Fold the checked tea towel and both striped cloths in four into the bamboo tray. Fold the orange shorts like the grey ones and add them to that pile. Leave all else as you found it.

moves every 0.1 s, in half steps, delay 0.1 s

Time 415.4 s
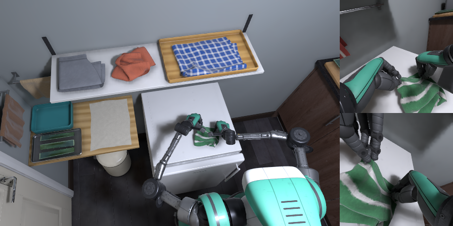C562 R584832397490599506504494600000t515538626i521550625m504548626r487547621l472549610e672770360 L557814399543590502475514404000t515461625i521447626m504448625r488453621l472451609e492793301

R504472500503490505500 L499482498
R504470500503490505500 L499482498
R504470500503490505500 L499482498
R504470500503490505500 L497482499
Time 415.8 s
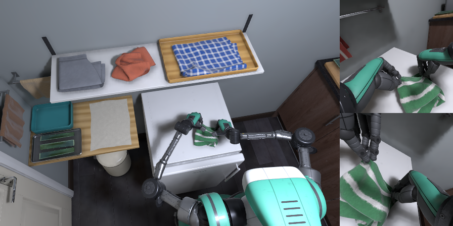C562 R585827397486599508497492600000t515538626i521550625m504548626r487547621l472549610e677768359 L557811399543590502475514404000t515461625i521447626m504448625r488453621l472451609e492791301

R502470499503490505500 L497480499501500502500
R503468501502492504500e518482496 L497480499
R504466500504492503500 L499480498503498505500
R504466500503492501500 L499478498503498507500
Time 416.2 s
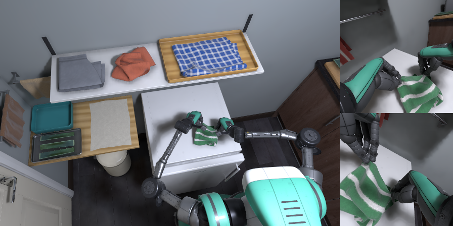C562 R586820397482598509490490599000t515538626i521550625m504548626r487547621l472549610e682766358 L556807398542591502475514404000t515461625i521447626m504448625r488453621l472451609e492790302

R502466499503492501500 L501476497503498507500
R503464501504492500500 L501478497503498507500
R504462500504492500500 L501478497504500509500
R504462498504492503500 L501478497504500509500
